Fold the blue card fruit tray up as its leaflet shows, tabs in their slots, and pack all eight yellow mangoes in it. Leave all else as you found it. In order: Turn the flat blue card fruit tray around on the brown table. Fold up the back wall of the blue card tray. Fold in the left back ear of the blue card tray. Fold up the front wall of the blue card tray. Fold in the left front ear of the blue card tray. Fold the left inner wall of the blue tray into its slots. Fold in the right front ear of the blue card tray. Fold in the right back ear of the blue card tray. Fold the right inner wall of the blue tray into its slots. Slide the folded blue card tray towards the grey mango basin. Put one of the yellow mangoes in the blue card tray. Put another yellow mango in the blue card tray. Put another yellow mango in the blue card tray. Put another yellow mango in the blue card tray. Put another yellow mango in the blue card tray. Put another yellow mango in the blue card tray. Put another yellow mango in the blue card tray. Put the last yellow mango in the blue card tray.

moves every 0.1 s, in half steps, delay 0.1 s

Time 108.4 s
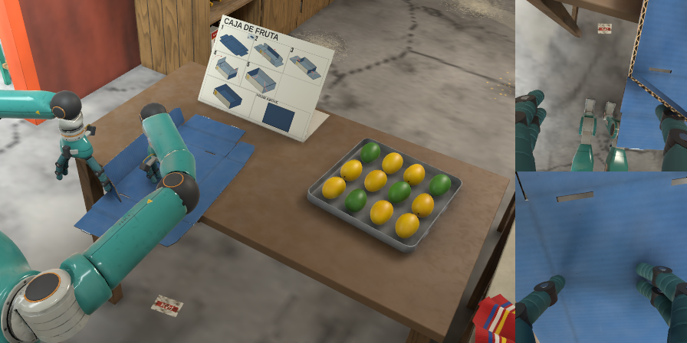C541 R453757534511599507414506550083t500449645i512548647m488550647e469698459 L398745524502600498593497462126t500574646i512426647m488426647e325703536

L528500585
L507510590t500501499
Ri500520498 L483522585
L471526577
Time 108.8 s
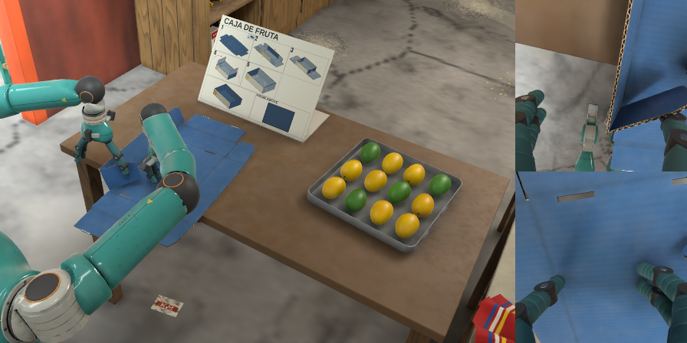C541 R453757533511599507414506550084t500449645i512549646m488550647e469698459 L405744541500600499593500462126t500575645i512426647m488426647e332702536

Ri500516499 L477518549
Ri500512500 L492508522t500500501
Ri500507500 L509502522502500501500
Ri500504501 L522500534t500499501
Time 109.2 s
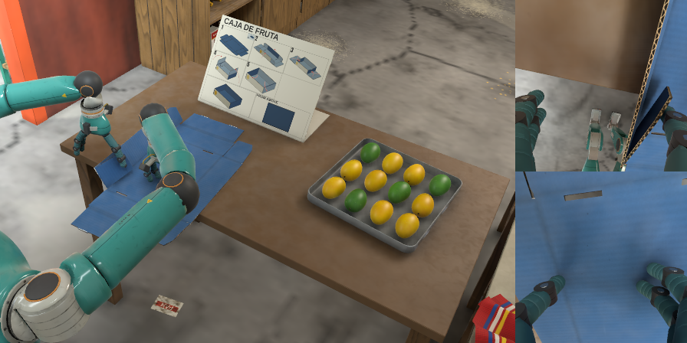C541 R453757534511599507414506550089t500449645i512561645m488550647e469698459 L401748551500600499593499462126t500576645i512426647m488426647e329704536

Ri500501501 L528498540
R500518496i500499502 L527498538
R507486486496502499500i500497502 L516498525
R521456467499506504500i500495502 L512500509504502501500
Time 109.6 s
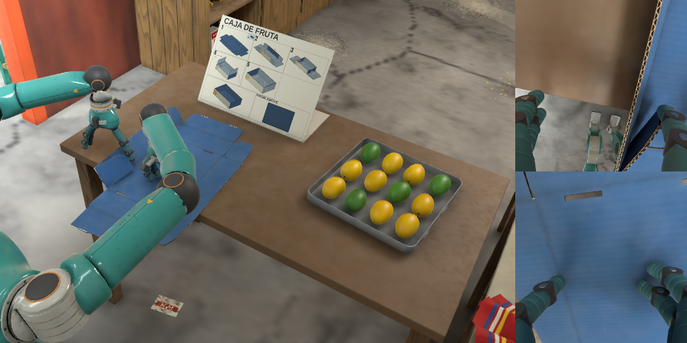C541 R453757534510599507414505550090t500449645i512561646m488550647e469698459 L406747559500600499593500462126t500575646i512426647m488426647e337703535

R547456436507514515500i500492501 L535498492508514512500
R571488407513520528500i500492500 L566494482513526522500
R585508393516524536500e612516354 L585496478517532528500
R582512394516524536500i500496499e589516346 L575500481517530528500
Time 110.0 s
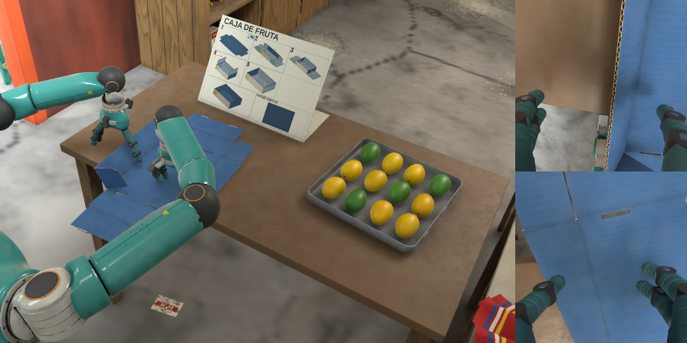C541 R462751521499599511419493558086t500449645i512554647m488550647e485696443 L413747559491600504588510453126t500575646i512426647m488426647e349701531

R575514402518522537500e566516345 L545518487511520517500
R567522412522516538500 L519538494506510507500
R555534433527508538500 L506544500
R545548453534502536500 L503534499500500500500
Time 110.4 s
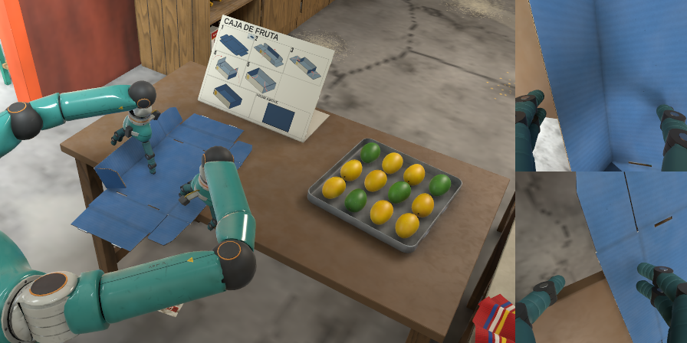C541 R478754500475593528435463567084t500448645i512550647m488550647e500700409 L424750556479597515577526442126t500575646i512426647m488426647e366701523

R541556464536500535500 L500530500
R536560471531502531500
R523570485521502518500
R505574498
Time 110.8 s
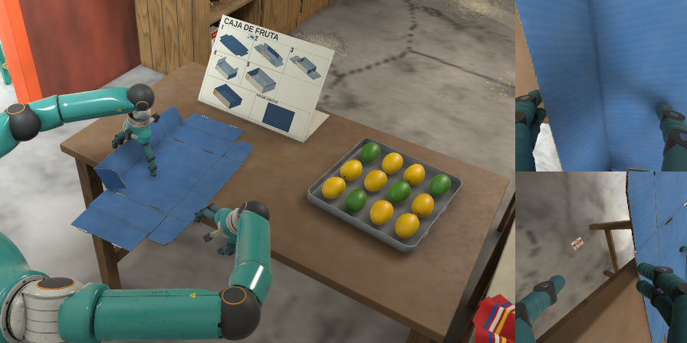C541 R486765491454574549450433555084t500448645i512550647m488550647e502707390 L424752556482597514578522441126t500574646i512426647m488426647e364702524

R499550504501500503500e501518509
Lt500502499
R501502503
hold
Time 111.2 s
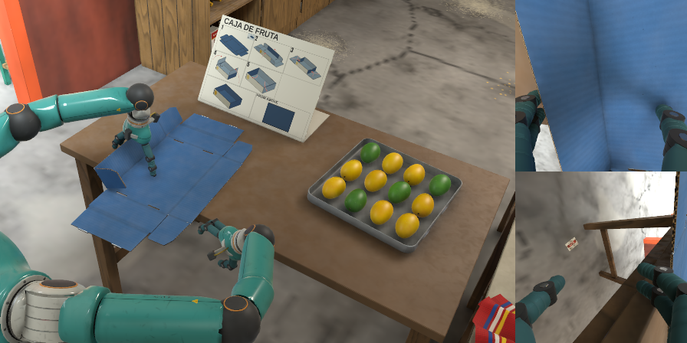C541 R486775491452571552452429552084t500448645i512550647m488550647e502712390 L424752556483598513578521441126t500574646i512426647m488426647e364703524

hold
Lt500502499
R503504503
hold
R503504503
Lt500503500
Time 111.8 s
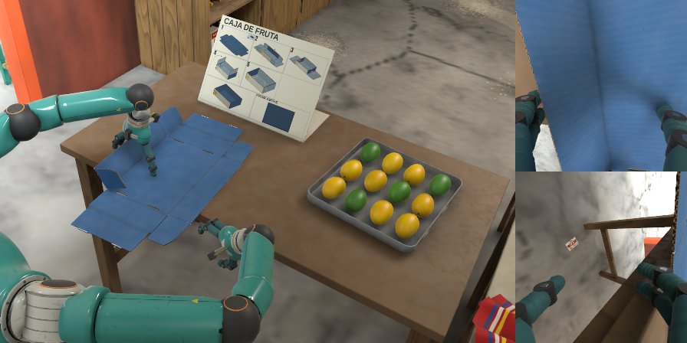C541 R486775491452571552452429552084t500448645i512550647m488550647e502712390 L424752556483598513578521441126t500574645i512426647m488426647e364703524

hold
hold
R479502516
R457498529 Lt500503498
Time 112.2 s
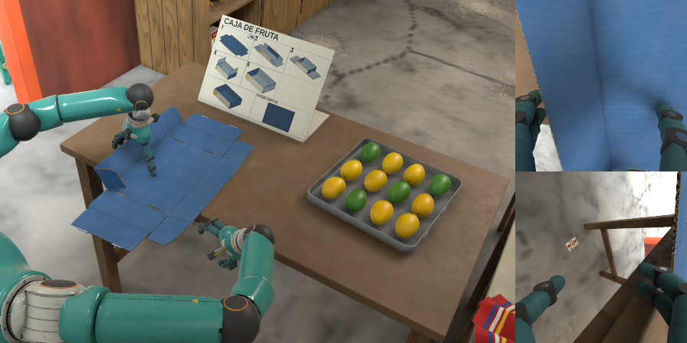C541 R486776491452571552452430552084t500448645i512550647m488550647e502712391 L424752556483598513578521441126t500575646i512426647m488426647e364703524

R455486530500498500500
R464470523497498497500
R470450519489494489500i500506500
R479434518482490480500i500512500 Lt500506497
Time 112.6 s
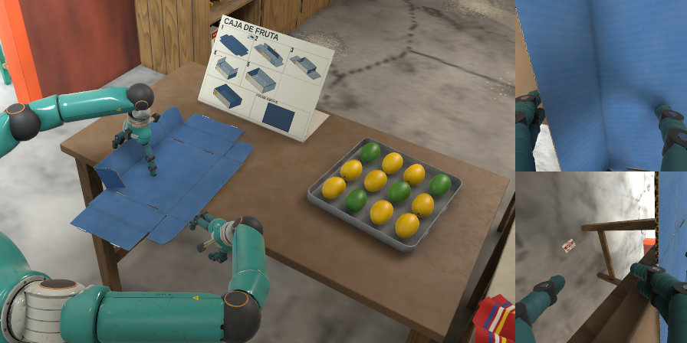C541 R479772495452572551451430552079t500448645i512540647m488550647e503711394 L425752556483598513578522441126t500572647i512426647m488426647e364703524

R482430519476484474500i500515500m500502500e495454558 Lt500506497
R476432523471478470500i500518499m500504500
R469438531470474465500i500520499m500506500
R459450536471474464500i500520498m500506500 Lt500506498
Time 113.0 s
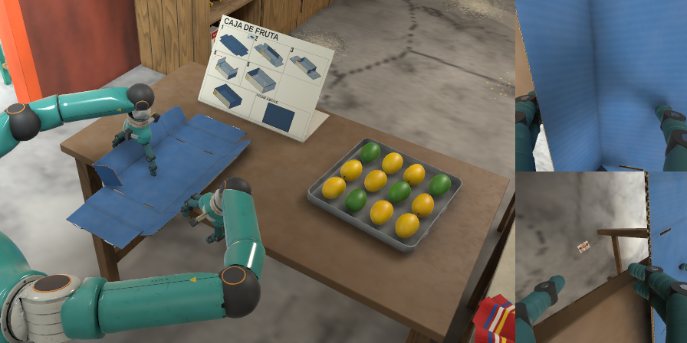C541 R476758498461586534435448556078t500448645i512541647m488546647e502703404 L424752556483598514578522441126t500574645i512426647m488426647e364702524

R450464537471482464500i500519498m500505500 Lt500506498
R446474537470488459500m500502500 Lt500506498
R443488534473494458500m500499500
R441500532476498461500i500507499e442470600
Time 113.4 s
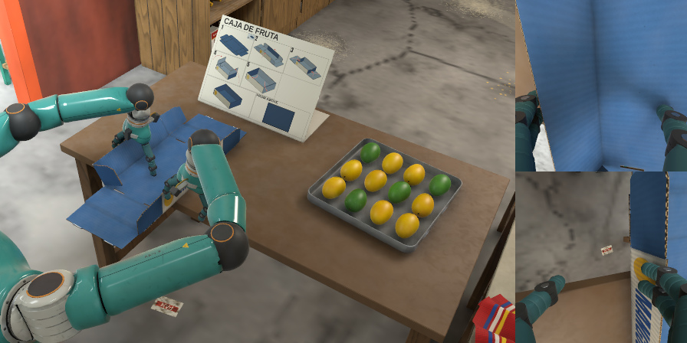C541 R467749504483598511417479553088t500449645i512555646m488552647e495696426 L424752557483598513578522441126t500575645i512426647m488426647e364702524

R460506521485498477500i500506499m500498500e459482564
R489506507496498494500i500505499e489498517
R532504484509500516500i500505500e529512455
R561506463520502533500i500504500e555518403 L504524495
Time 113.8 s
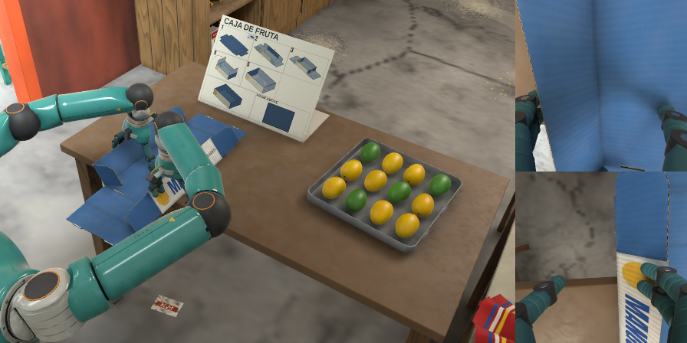C541 R459748508500600501415499553086t500449645i512554646m488550647e487693438 L424752557483598513578522441126t500576645i512426647m488426647e364702524

R559516445523502536500i500502500
R538526437520502531500i500499500
R510538427513500522500i500498500
R488540423508498514500i500496500
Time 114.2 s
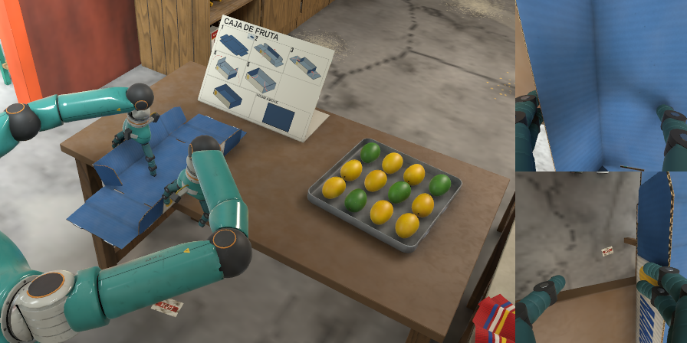C541 R469751498476596516419471552088t500449645i512557646m488550647e499697415 L424752557483598513578522441126t500575645i512426647m488426647e364703525

R468524441501498503500i500495501
R455504466494498493500i500495501
R445480505485498482500 Lt500505498
R440464535479500471500i500498500e475472608
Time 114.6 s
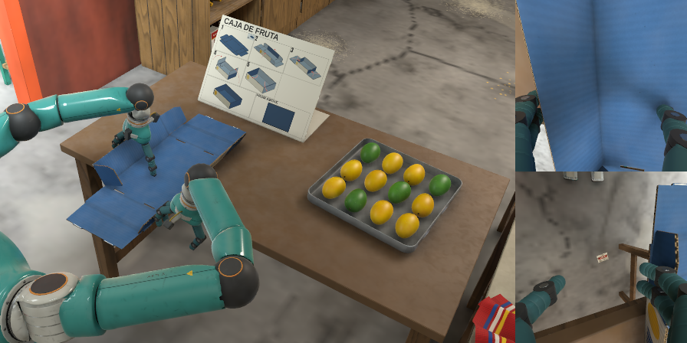C541 R463756485473595518420468550085t500449645i512552647m488550647e501698403 L424752557483598513578522441126t500575645i512426647m488426647e364703524

R450460560477500466500e455462637
R466460575480500467500m500502500
R491470582487500478500m500503500
R514482584493500491500
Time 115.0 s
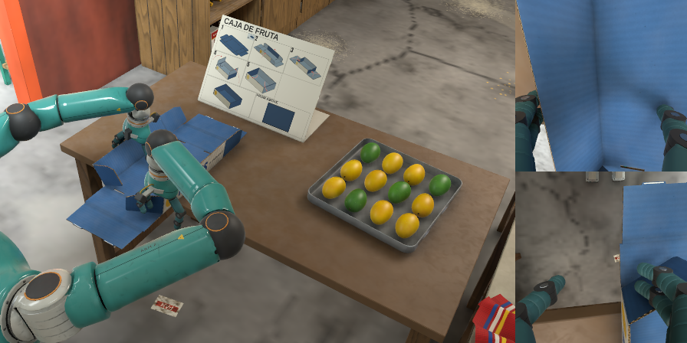C541 R452748495496600503415495553083t500449646i512550647m488548647e492692429 L424752557483598513578522441126t500575645i512426647m488426647e364703524

R540496577m500503499
R560506567
R576516548 Lt500504498
R576522530
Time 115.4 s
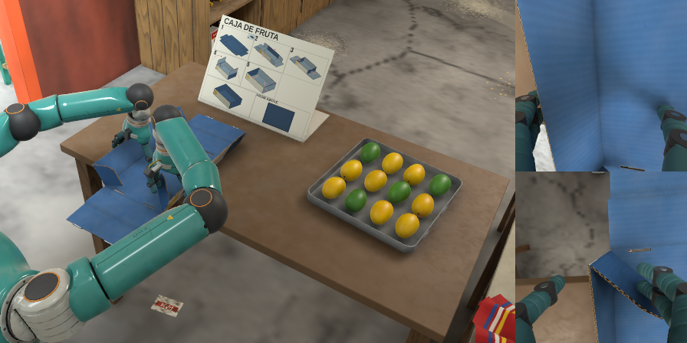C541 R459746511500600499415500553085t500449645i512550647m488551646e485693442 L424752557483598513578522441126t500575645i512426647m488426647e364703524

R552518515
R526510512m500499500e497496501
R520500537
R527488559503500503500m500498501
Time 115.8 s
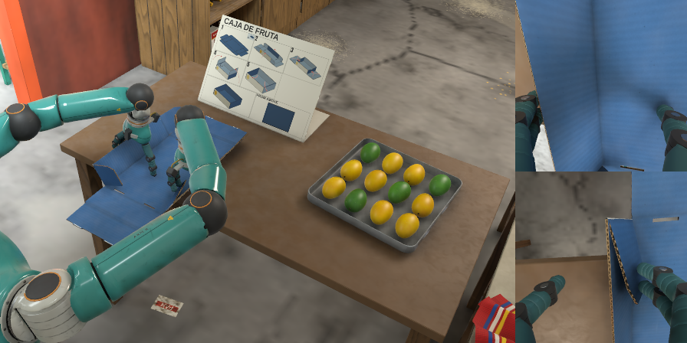C541 R471749516500600499415500553085t500449645i512550647m488552646e485695443 L424752557483598513578522441126t500575645i512426647m488426647e364703524

R534466523513500518500
R540452468522500532500 L503524497505502510500t500504499
R531478418527502542500m500499500 L509522499505510510500
R513514390528500545500e589532337 L513524500505518508500
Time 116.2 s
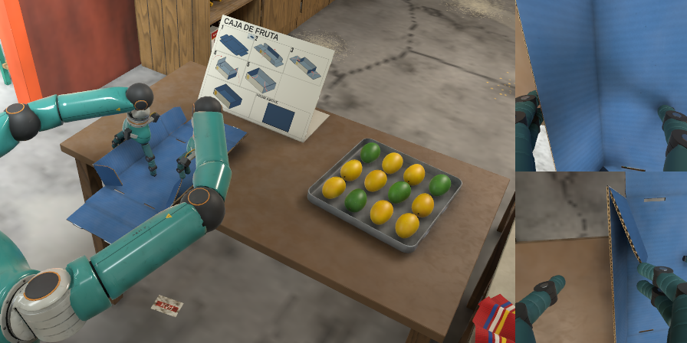C541 R477742519488599508416485552084t500449645i512550647m488550647e486695441 L424752557483598513578522441126t500576645i512426647m488426647e364703524

R499534378528500545500e570532317 L514524503505522508500
R488542378528500547500e544526320 L511524504505524508500
R466558396526502544500 L514524503505526508500
R440572414526506539500 L512524507505526508500t500501499
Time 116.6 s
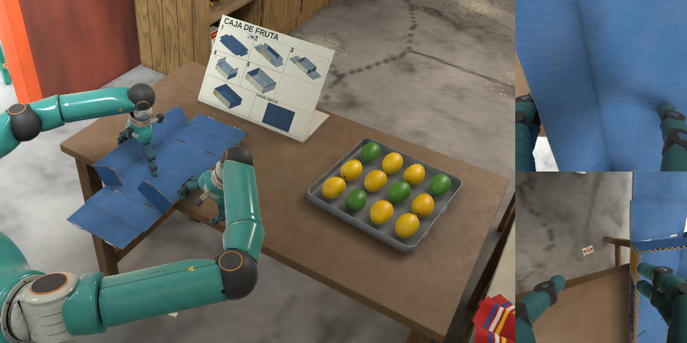C541 R477747495457586528427448545084t500449645i512550647m488550647e501701404 L427752558486598516568522430126t500577645i512426647m488426647e365702524

R423582426524508539500 L512522507505526508500t500499500
R418586433523508536500 L511522504505526508500t500498501
R422590441522506534500 L511522504505526508500t500496502i500502501
R431590451519506529500 L509522505505526508500t500495502
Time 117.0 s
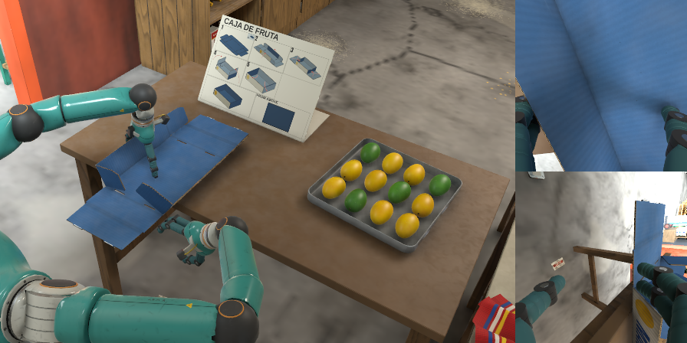C541 R461763478438564545447423536084t500449645i512550647m488550647e501704380 L429752560489597519554522419126t500580643i512425646m488426647e366702523

R456590475510504519500 L506522502505520508500t500494502i500503501
R483586500504502508500e502570507 Lt500493503
R495556509e500556506 Lt500492503
R499520504 Lt500492503i500502501
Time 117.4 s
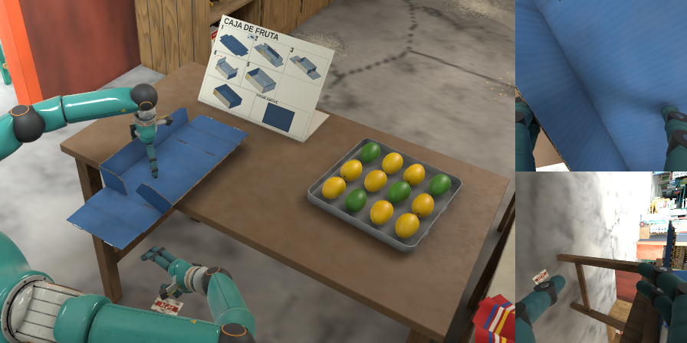C541 R451782472431550552460413530084t500449645i512550647m488550647e501716377 L431752561491597521545523414126t500580643i512426646m488426647e367702522

Lt500491504i500502501
R502500501 L496522500506504507500t500490504
Lt500490504
Lt500489504
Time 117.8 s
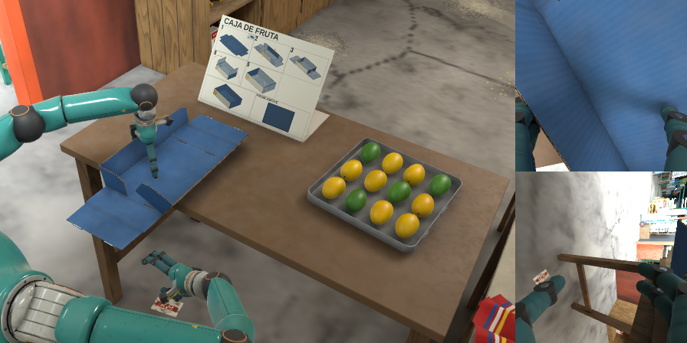C541 R451785472431550552460413530084t500449645i512550647m488550647e501719377 L431752561491597520545522413126t500579644i512425646m488426647e367702522

R497502503 Lt500488505
R472502511500504500500 L495524502i500503502
R444500520500508500500e501514515 Lt500487505
R436494523501508498500e502510522 L497526503505506508500i500504502
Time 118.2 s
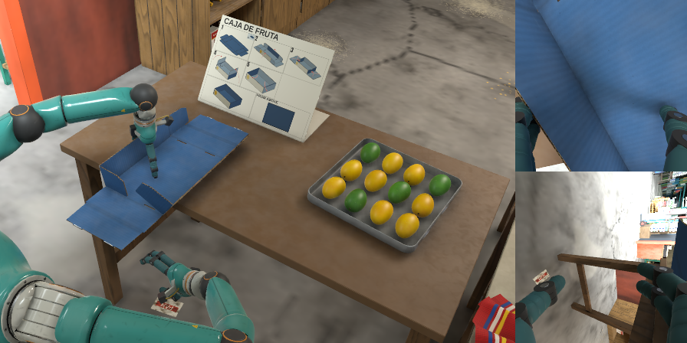C541 R448785473432550553460413531084t500449645i512550647m488550647e501720378 L431752561491598520545522413126t500578644i512425646m488426647e367702523

R441488521500506496500 Lt500486505
R464464510503500491500 Li500505502
R489438502508490484500 L494528504508506507500t500486505
R504428501512484474500
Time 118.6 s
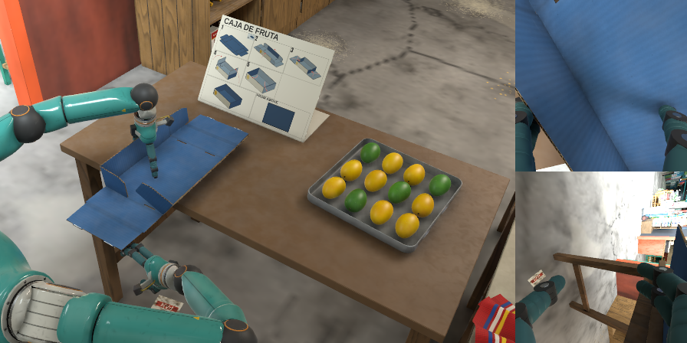C541 R436781477435551556458414530084t500449645i512550647m488550647e502718383 L432752561491598520544522413126t500577645i512426647m488426647e367702522

R509424510514482469500 Lt500485505
R513428518512482468500
R514430525509482469500m500502500 Lt500485505
R519432530509484471500m500503500 Lt500485505i500503501
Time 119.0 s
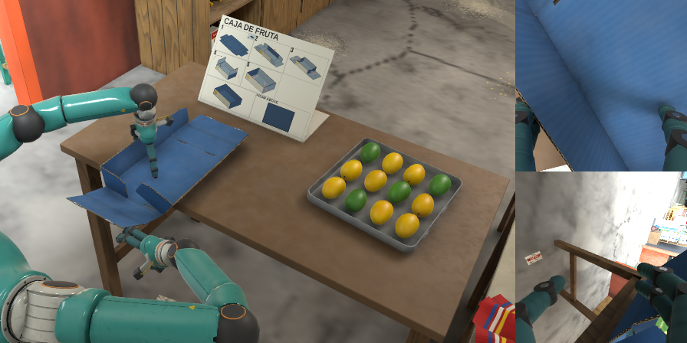C541 R438765478440560554438423516083t500449645i512550647m488548647e502706382 L432752561492598520543521412126t500577645i512426647m488426647e367702523

R521434536507486470500e500476528 Lt500484505
R524440543501486475500m500503499e501482543
R529446549495488479500e502492556
R532454552493488485500e501500560 Li500502500
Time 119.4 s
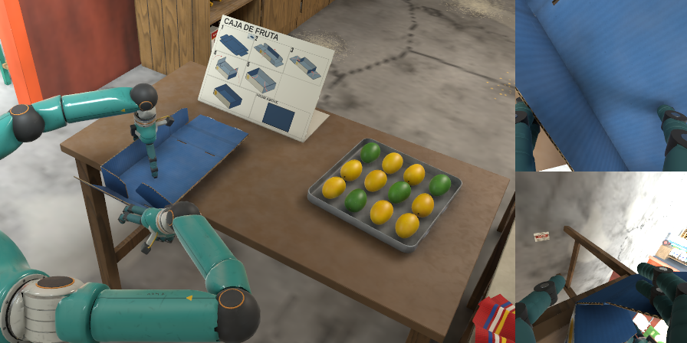C541 R443750486448569550422438505084t500449645i512550647m488550647e502701388 L432752560492598520542521412126t500576645i512427647m488426647e367702522

R535458556493490491500e499500561 Lt500485505
R540472558491494507500e498510557
R544482559490498522500 Li500501500
R521486563491494531500 Lt500485505i500500501
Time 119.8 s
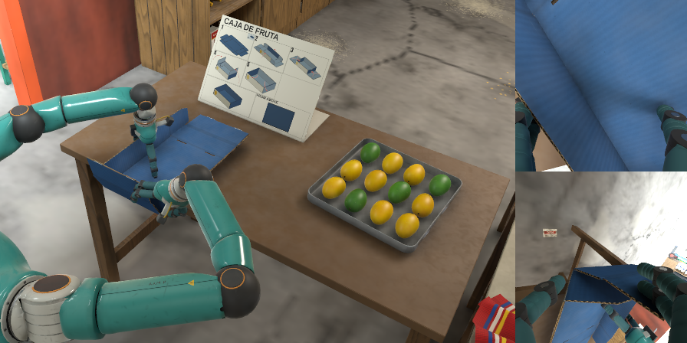C541 R450742497448575542418442502085t500449645i512550647m488552646e502702401 L432752560493598519542520412126t500575645i512428647m488426647e367702522

R486488561491492531500 Li500499500
R474488552492506522500m500499501 Lt500485505
R480494537493526512500t500501500m500498501
R489500524492540504500t500502500
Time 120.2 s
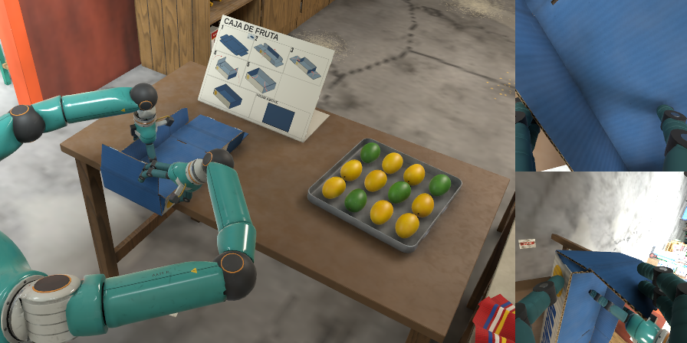C541 R450738509434565536432427506086t500447645i512550647m488552646e500707414 L432752560492598519542521412126t500575645i512426647m488426647e367702522

R495504519493546497500
R497506520488546491500m500498500e498458493 Le502510501
R497508520484542486500t500503500
R496512522480538480500t500504501 Lt500486505i500501501
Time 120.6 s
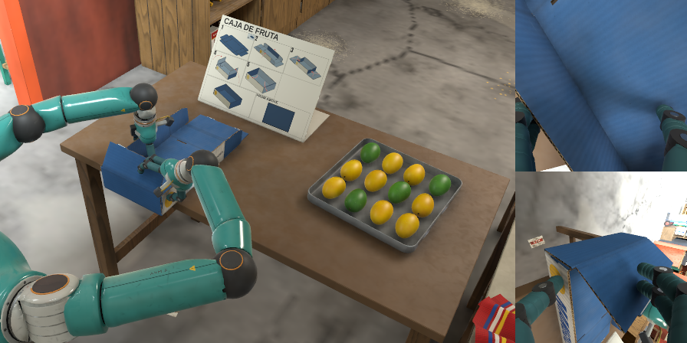C541 R449738513448569550436430531086t500447645i512550647m488550647e500702412 L432752560492598519542521412126t500575646i512426646m488426647e367702522

R494514521476534478500
R494516521470530476500
R494518523467524475500 Lt500486505
R494522521462516475500t500504501 L492528505509498510500
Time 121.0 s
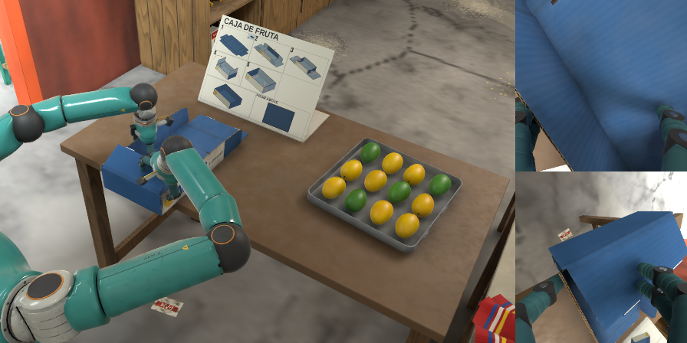C541 R448740516473584547438448558085t500448646i512550647m488550646e496693422 L432752560492598519542521412126t500575646i512425646m488426647e367702522

R495526519458510476500t500504500 L490528505509494510500t500487504
R494532515456500480500t500504500 L488528504510494508500i500502501
R496536511457496484500t500504500m500501500e443494579 L488528504510494508500
R509528493466504489500t500504500m500501500 L489528507509494510500t500488504i500500499
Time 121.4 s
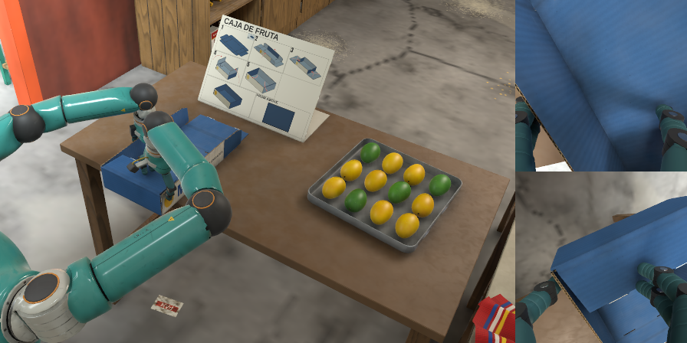C541 R448744519491597522436478574084t500449646i512550646m488549647e486689439 L431752560492598519546521413126t500574646i512426647m488426647e367702523

R528518472478518492500 Lt500488504i500499499
R537514463484526492500t500501500
R534512461488530493500t500498500i500493501
R517510472491538497500t500497500i500491501
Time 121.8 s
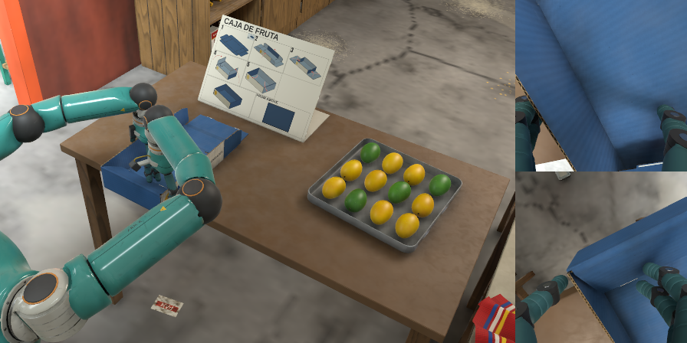C541 R452747514498600504444496582084t500452646i512556646m488550647e482688443 L431752560491598518548520415126t500576645i512427647m488426647e367702523

R498510482493544497500i500490501
R489508489494548498500i500489501e496488500 Lt500488504
R486508491496550499500i500489501
R485506490498550499500i500490501
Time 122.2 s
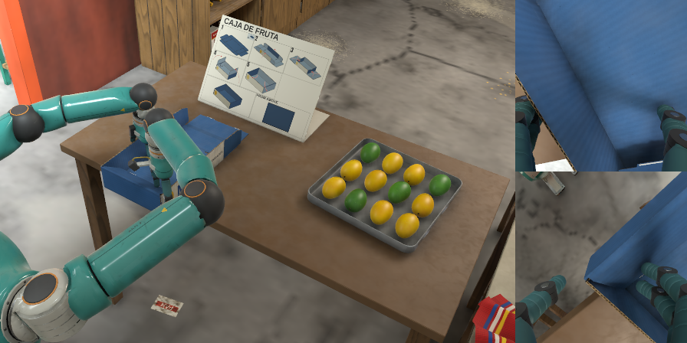C541 R453748510500600501473499596085t500449646i512553646m488550647e483687442 L431752560491598518548520415126t500576645i512426647m488426647e367702523

R486506491498548499500i500490501
R491506495496530500500
R499506497496512500500
hold
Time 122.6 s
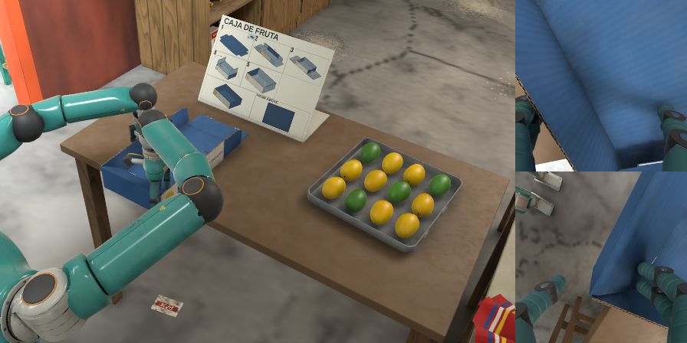C541 R449748509500600501504499600084t500449646i512550647m488550647e483685442 L431752560491598518548521415126t500576645i512426647m488426647e367702523

Ri500492500
R501506498498500499500t500503500i500496500m500497500
R492506504498516499500t500511500i500499500m500488500
R483508511498532499500t500511500i500501500m500488500
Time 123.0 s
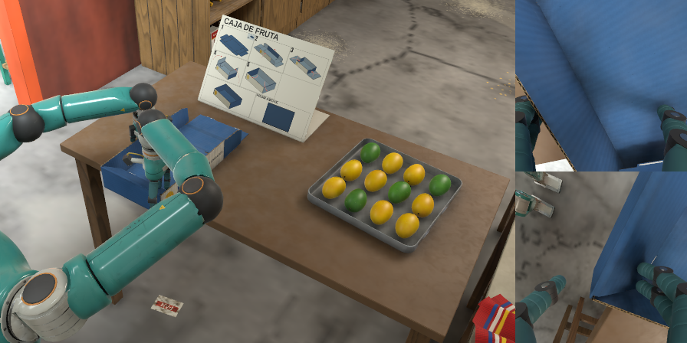C541 R449748509500600500508500600082t500450646i512550647m488549647e483685442 L431752560491598518548521415126t500576645i512426647m488426647e367702523

R477508517498540499500t500509500i500501500m500488500e483494517
R475508516497542501500t500505500m500501500e480492520
R473508516497542501500t500507500m500501500
R475508516497540501500t500511500
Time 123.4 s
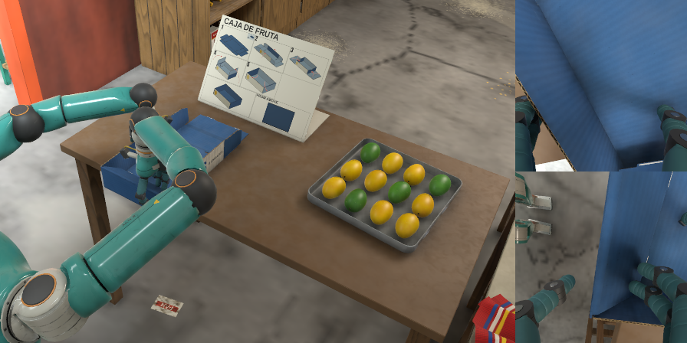C541 R444748512500600500537500593068t500461646i512550647m488542647e479684445 L431752560491598518548520415126t500576645i512426647m488426647e367702523

R483506511500526500500t500512500
R494504504500510500500t500501499i500497500m500496500
R499504502t500500499i500495500m500494500
Rt500502499i500491500m500489500
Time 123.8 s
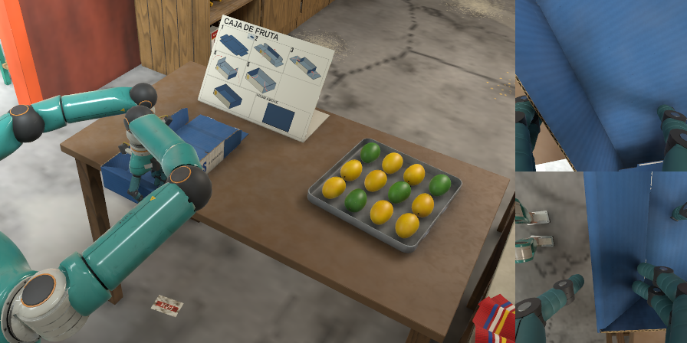C541 R441749513501600500552500585060t500470645i512549647m488545646e477684448 L431752560491598518548521415126t500576645i512426647m488426647e367702523

Rt500504499
Rm500490500
hold
hold
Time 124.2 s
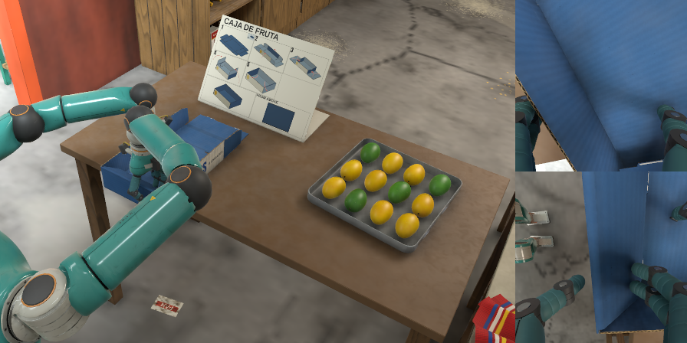C541 R441749513500600500552500585052t500473644i512543647m488541647e476684448 L431752560491598518548520415126t500576645i512426647m488426647e367702523

Ri500487500m500486500
Ri500482500m500482500
Rm500484500
Ri500491500m500489500
Ri500497500m500492500
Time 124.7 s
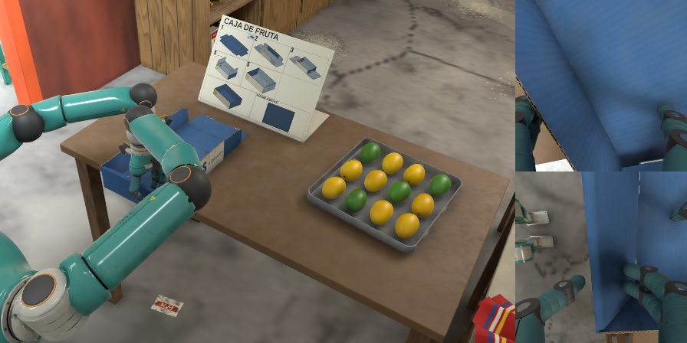C541 R441749513500600500552500586042t500473644i512532647m488532648e476684448 L431752560491598518548520415126t500576645i512426647m488426647e367702523

Rm500491499
Rm500490499
hold
hold
